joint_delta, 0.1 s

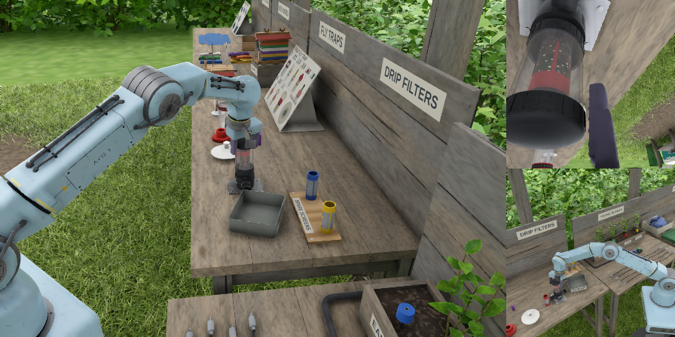R joints 8 60 16 52 -25 77 -94, 755 17 143, 6 19 -98, -96 28 -1, 69. Torso joints 576. Camera -60 -641 669, 71 51 -49, 59 -81 1

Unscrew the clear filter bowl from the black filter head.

R454478415534587421731500 T499
